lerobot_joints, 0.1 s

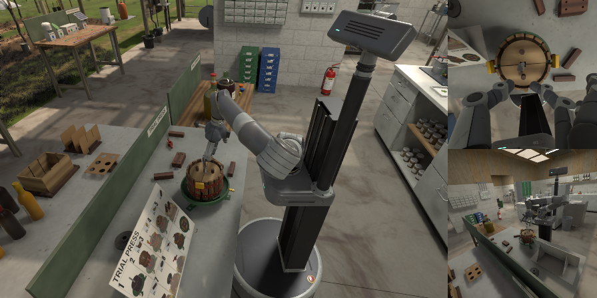R joints -72 63 -117 138 31 100 6, 400 -52 1049, 17 0 -99, -32 -95 -5, 30, tips 0 -28 176, 30 122 159, 0 25 178, -30 122 159. Torso joints 743. Base. Camera 370 878 1790, -2 -79 -61, -100 2 1
{"j1.pos": -72.4, "j2.pos": 63.1, "j3.pos": -117.3, "j4.pos": 137.6, "j5.pos": 30.5, "j6.pos": 100.3, "j7.pos": 6.2, "grip.pos": 20, "thumb_x.pos": 0.0, "thumb_y.pos": -27.8, "thumb_z.pos": 175.9, "index_x.pos": 30.3, "index_y.pos": 121.8, "index_z.pos": 159.0, "middle_x.pos": 0.0, "middle_y.pos": 25.4, "middle_z.pos": 177.7, "ring_x.pos": -30.3, "ring_y.pos": 122.3, "ring_z.pos": 158.9, "t1.pos": 743.2, "forward.pos": 0.0, "left.pos": 0.0, "turn_left.pos": 0.0}

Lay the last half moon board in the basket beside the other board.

{"j1.pos": -74.5, "j2.pos": 61.3, "j3.pos": -120.2, "j4.pos": 136.2, "j5.pos": 32.1, "j6.pos": 97.9, "j7.pos": 1.5, "grip.pos": 20, "thumb_x.pos": 0.0, "thumb_y.pos": -27.9, "thumb_z.pos": 175.9, "index_x.pos": 30.3, "index_y.pos": 124.0, "index_z.pos": 157.3, "middle_x.pos": 0.0, "middle_y.pos": 25.8, "middle_z.pos": 177.7, "ring_x.pos": -30.3, "ring_y.pos": 124.3, "ring_z.pos": 156.8, "t1.pos": 743.0, "forward.pos": 0.0, "left.pos": 0.0, "turn_left.pos": 0.0}
